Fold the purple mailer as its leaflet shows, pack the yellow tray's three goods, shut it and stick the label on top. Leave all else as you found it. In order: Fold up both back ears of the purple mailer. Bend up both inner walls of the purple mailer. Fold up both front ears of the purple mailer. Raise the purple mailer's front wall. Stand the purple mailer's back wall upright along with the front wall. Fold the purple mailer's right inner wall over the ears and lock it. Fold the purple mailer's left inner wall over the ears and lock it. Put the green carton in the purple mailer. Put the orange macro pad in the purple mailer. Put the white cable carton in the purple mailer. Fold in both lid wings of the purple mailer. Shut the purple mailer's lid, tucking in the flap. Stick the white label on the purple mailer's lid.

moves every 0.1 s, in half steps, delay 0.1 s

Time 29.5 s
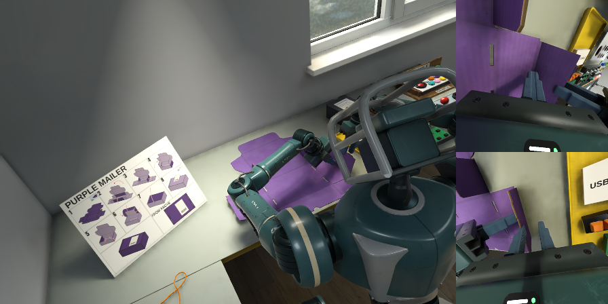C538 R576712491469594487588534534026e654669454 L563721487553582522575442531000e476684427

hold
hold
L509512504
L515524506
L511528505
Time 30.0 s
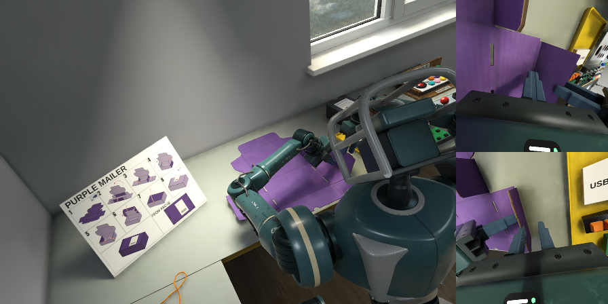C538 R576712491469594487588534534026e654669454 L564721487553582522575442531000e477684427

L503524503
R502494500 L500522500
R504486501498500501500
R506480501
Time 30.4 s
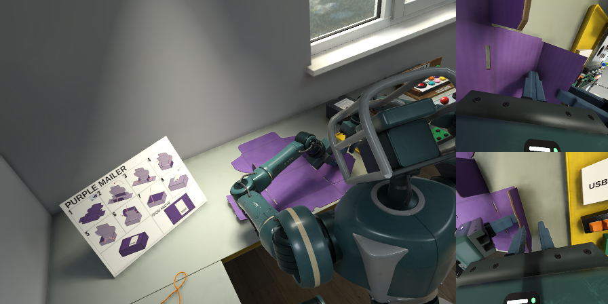C538 R576712491469594488588533534026e654669454 L566724488554581523575441531000e478685427

R505472503
R505468503
R507466504 L492526498497498505500
R509464506
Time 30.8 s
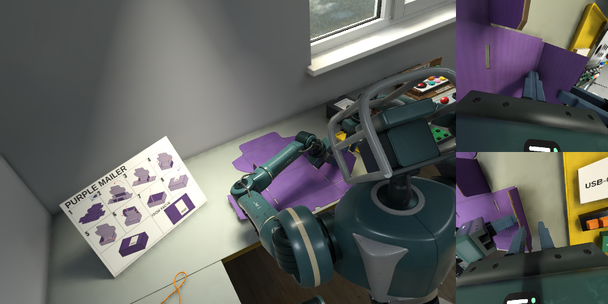C538 R577710491469594488588533534026e654668454 L567723488555580523574440530000e478685427

R509462506
R507466506
hold
hold
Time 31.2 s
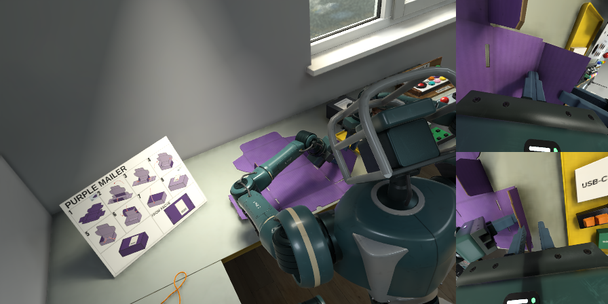C538 R578708491470595488588533534026e654667454 L567722488556579524573439530000e478685427

R506472508484496498500 L486552497
R504472509471490493500 L488562497
R502472509465486490500 L484564498
R502468509467486492500
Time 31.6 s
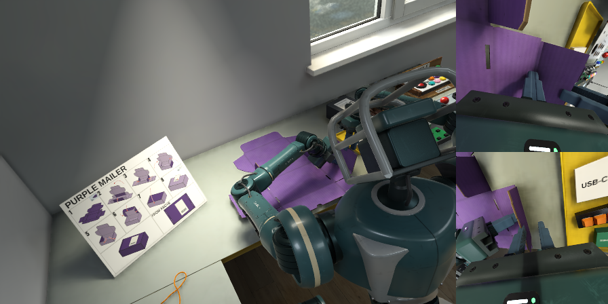C538 R578709492474594478589532534026e650667456 L568722488557578524573438530000e479686427

R502464507476492498500
hold
hold
R503468503508502510500
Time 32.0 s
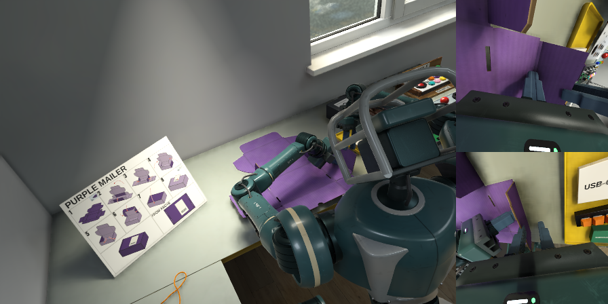C538 R578709492481592464589532534026e641667459 L568723488557578525572438530000e479686427

R504468501521508515500
R506466501527512517500
R503464505528514519500
R503464505532514520500
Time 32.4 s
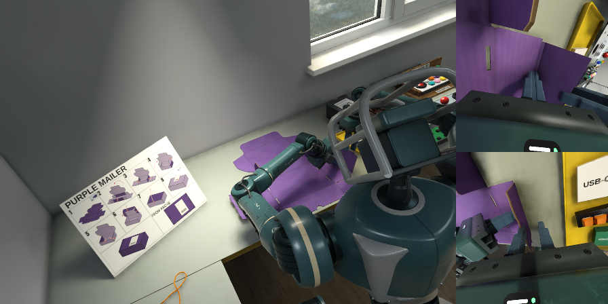C538 R578709491475594478589531534026e650667456 L568723488557578524573438529000e479687427

R503464505534514521500
R503462503536514521500
R505460503538514523500
R505460503538514523500
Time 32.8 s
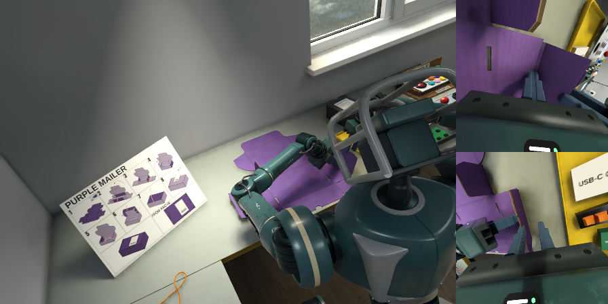C538 R579709490467594502589531534026e660668450 L568723488557578524573438528000e479687427

R503458503534512521500e550488463
R502460507514502512500
R502462511489494503500
R502464511478490499500
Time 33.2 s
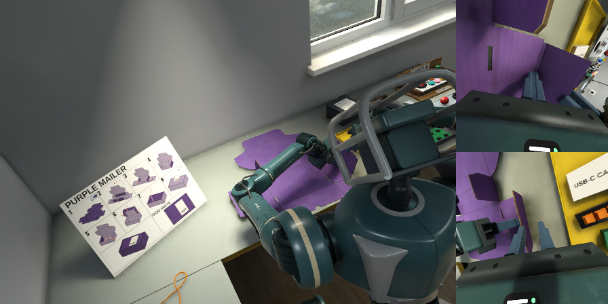C538 R579709490462590519589531533026e667668446 L569723487558578523573438528000e479687427

R502464509474488498500
R502464509470488495500
R502464509468488494500
R502466507468486494500
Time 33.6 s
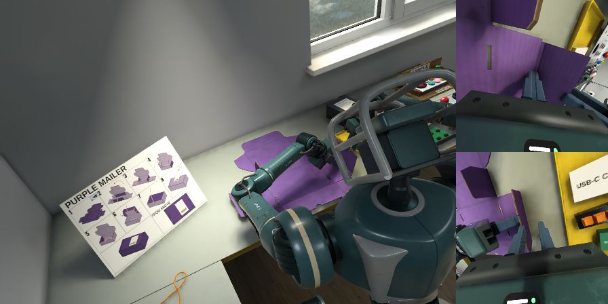C538 R579708491467594498589531533026e659667451 L568723488557578524572438530000e479687427

R502464507466486494500
R502464509467486492500
R502464509467486492500
R502464509465486494500
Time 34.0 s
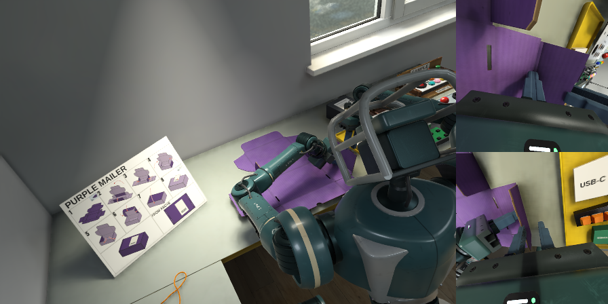C538 R579708492477594475589531534026e648666457 L568723488557578525572438530000e479687427

R502464509466486494500
R502466509478490499500
R502466507487496501500
hold
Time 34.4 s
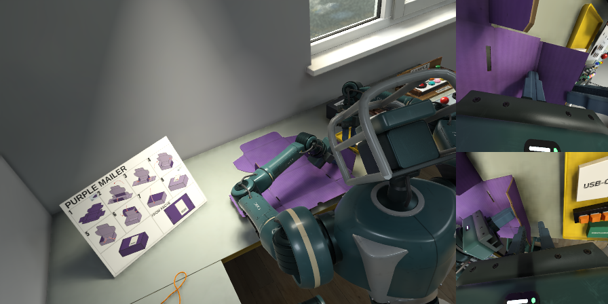C538 R578707493485589456588532534026e636666461 L568723489557578525572437530000e479687427

R505466505495498505500
hold
hold
R502468507497498505500
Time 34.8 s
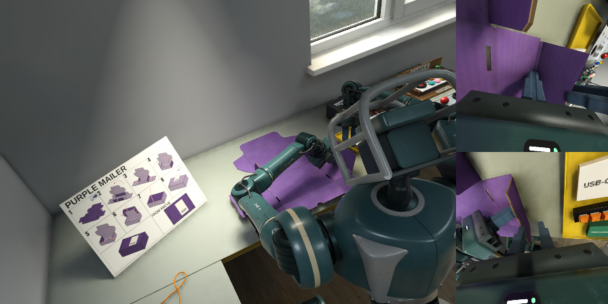C538 R578707493486588455589532534026e635665461 L568723489557578525572437530000e479687427

R503468505508502510500
R505468503519508515500
R507466504527512517500
R505466505529512517500
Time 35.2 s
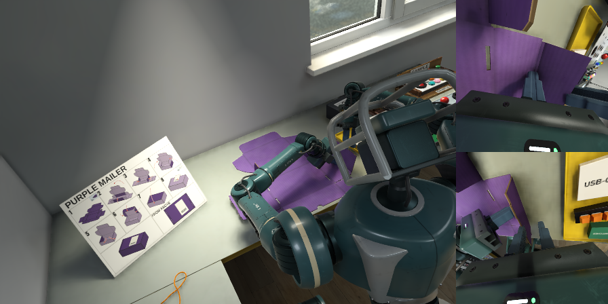C538 R579707492482591463588532535026e641666459 L568723489557578525572438530000e479687427

R503466505530512520500
R503466505532514520500
R505472503533514518500
R502500500529512515500
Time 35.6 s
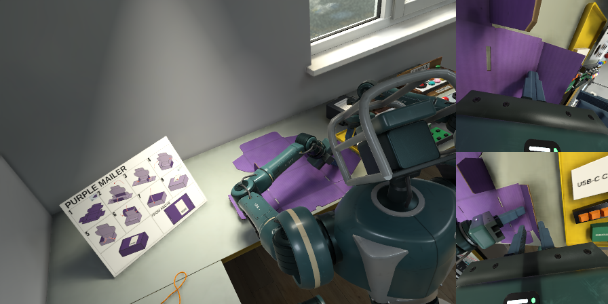C538 R579702492470594487588533534026e654665454 L567724488556579524573439529000e479687427

R500502498527510515500
R500500498526510512500
R500500500517506508500
hold
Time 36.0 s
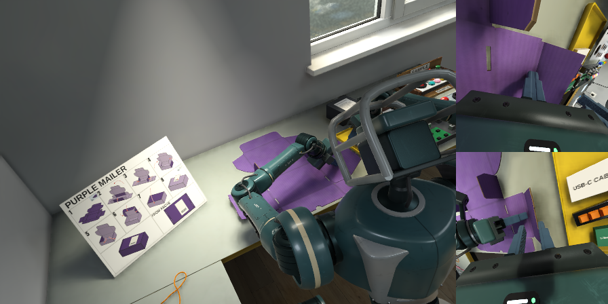C538 R580702491460591511588534534026e665666447 L567724488556579524573439529000e479687427

R499502504500500500500
hold
R500502502 L489538495
L489510495
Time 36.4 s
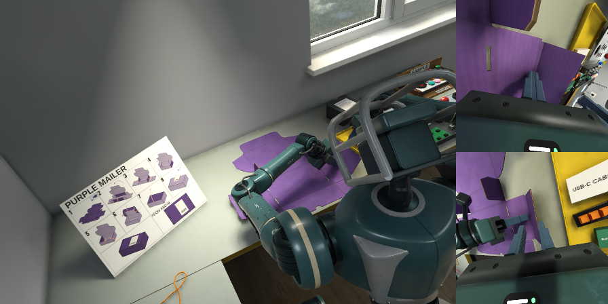C538 R580702491459590514588534534026e666666447 L567724488556579524573439530000e479687427

R496502501499500496474 L483476494
R478502497493496478500 L453454481
R459502492487492460500 L416444465499500504500
R447502489486492449500 L388468454495500511500
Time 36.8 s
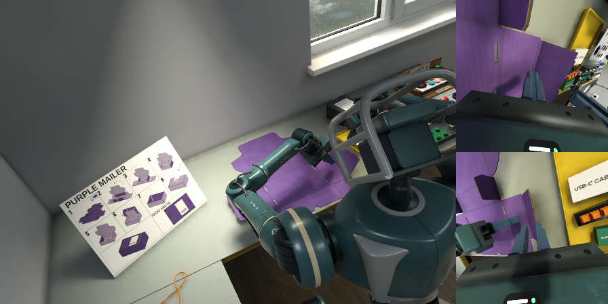C538 R577702491469595509590526535012e662665450 L560718485553582523576443532000e475684426

R448506487487494452500e377462549 L380488451492500517500
R445532482491496467500e400484531 L379498448491500520500
R440560477496496483500 L377500446490502522500
R451574480 L377502446489502522500
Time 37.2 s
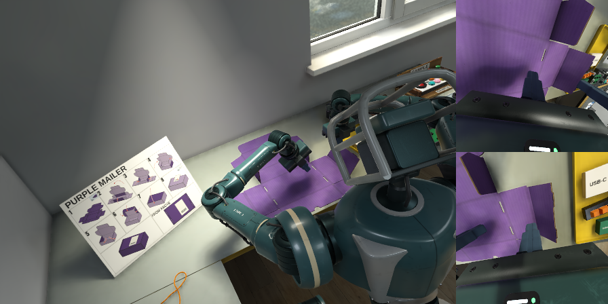C538 R564707487499600500593501538000e637659460 L533715474542589519582454534000e457679416

R468572488 L377502448489500522500
R487564495 L377502448490500522500
R497552497 L375502447490500522500
R500536500 L375502447488500524500
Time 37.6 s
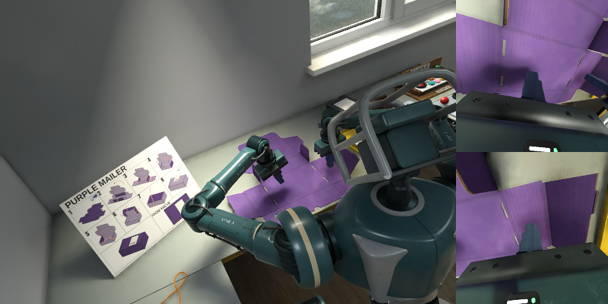C538 R559722485500600500592500538000e630666462 L507715463527596512588471537000e444674402

R500522500 L375500447488500524500
R500514500 L377500446490500522500
L377504448490500522500
L380512451491500520500
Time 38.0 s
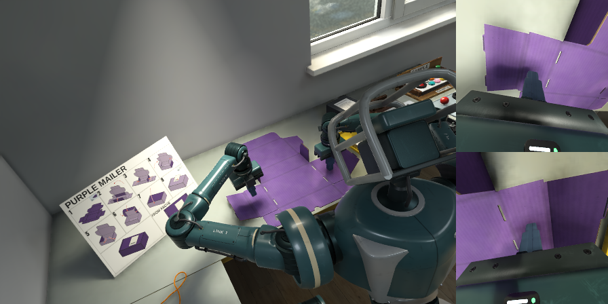C538 R558724485500600500592500538000e630668462 L479715452510599505592489538000e436671387

L391524455492500517500
L429540471493500511500
L468546488
L490532500
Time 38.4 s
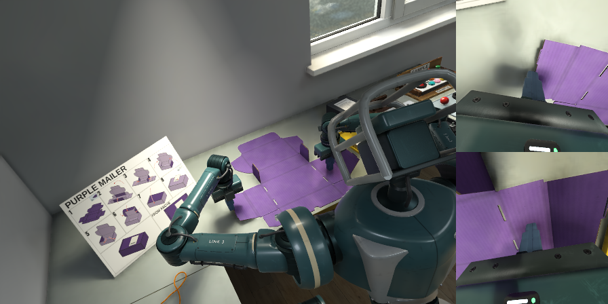C538 R558724485500600500592500538000e630668462 L460721444500600500592500539000e432670374

L498512501
hold
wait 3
L501502502
hold
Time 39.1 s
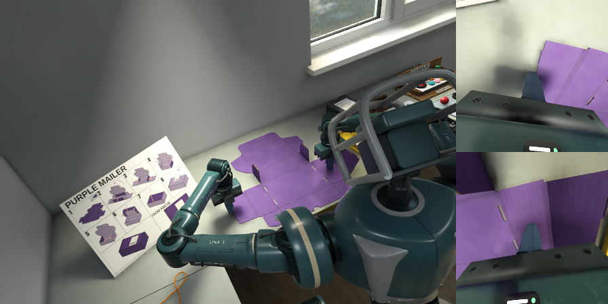C538 R558724485500600500592500538000e630668462 L460724444500600500592500539000e432671374

L501502502
hold
hold
hold
L494506499
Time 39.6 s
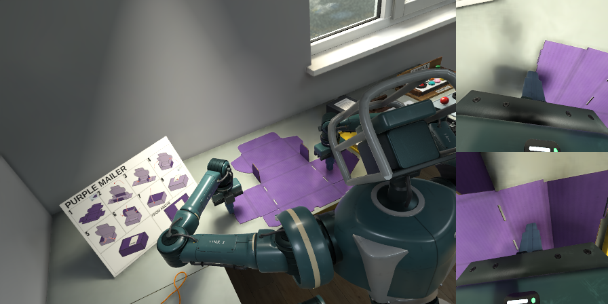C538 R558724485500600500592500538000e630668462 L460724444500600500592500539000e432671374

L487510495
L489508495
hold
hold
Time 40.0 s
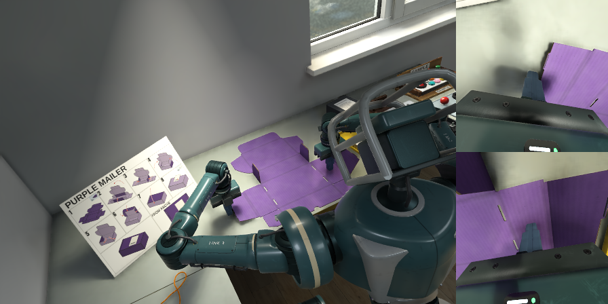C538 R558724485500600500592500538000e630668462 L458725443500600500592500539000e431671372

L507498504
L515492508e500490508
L519476509e501486513
L520458511e503492515
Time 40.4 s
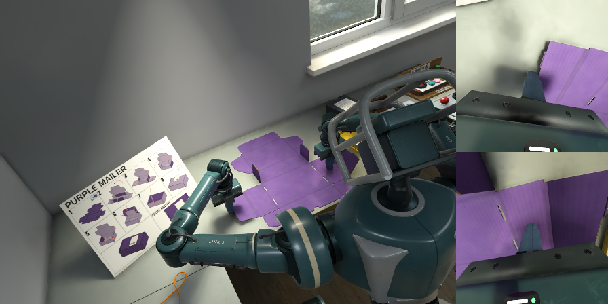C538 R558724485500600500592500538000e630668462 L460724443500600500592500539000e432670373

L530452513e505490524
L537454517e507492531
L544462521e510494537
L550470522500500498500
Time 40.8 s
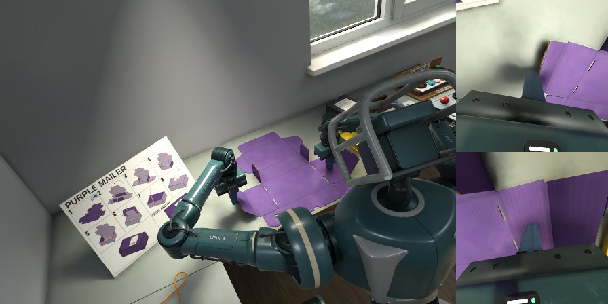C538 R558724485500600500592500538000e630668462 L466713446499600500592500539000e433668378

L554484523
L552494523
L533500516
L507502506
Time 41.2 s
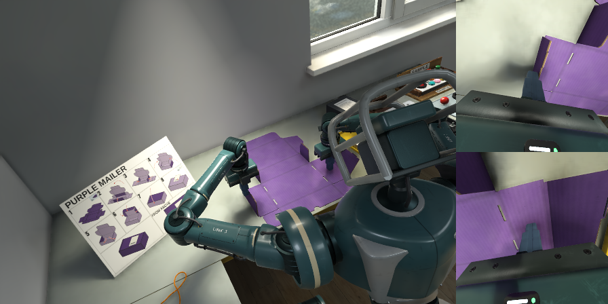C538 R558724485500600500592500538000e630668462 L477710450500600501592500538000e436668387

L475502492
L451504480
L445512479
L449518480
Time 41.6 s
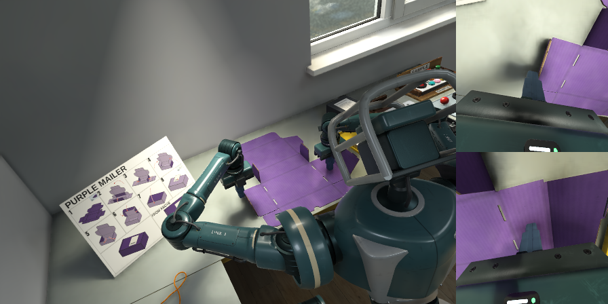C538 R558724485500600500592500538000e630668462 L470711448500600501592500539000e434668384

L459518484
L470516489
L483510494
hold
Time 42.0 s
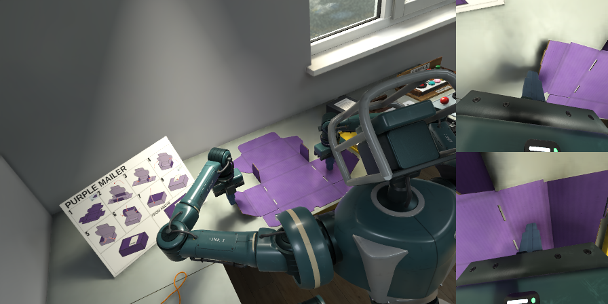C538 R558724485500600500592500538000e630668462 L463714444500600501592500539000e432668376

hold
hold
R500496500 L499468496
R503478495 L503440486
R520466460 L542458463
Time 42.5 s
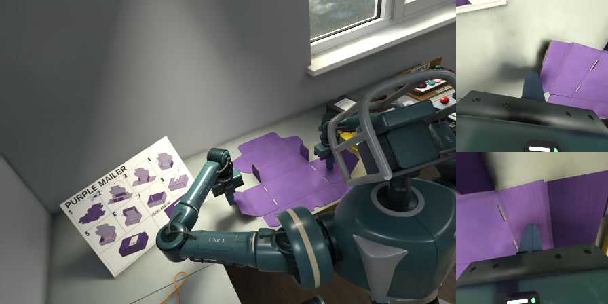C538 R558724485500600500592500538000e630668462 L462712444500600501592500539000e432668375

R538468421 L584492442
R547474406 L602510434e499496498
R552480414 L599522439
R561504453 L572560464
